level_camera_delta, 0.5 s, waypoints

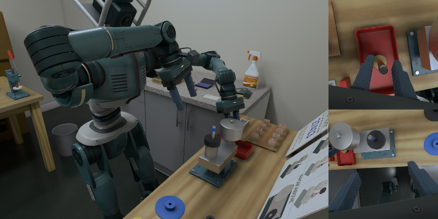R 72 278 653, 37 93 -4, -50 16 -85, 79. L 289 470 805, 19 92 -33, -86 0 -50, 30. Base. Camera 573, 0 43 90, 100 -1 0

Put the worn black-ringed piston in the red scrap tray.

R500499501 L490440520500500500514 B500501500
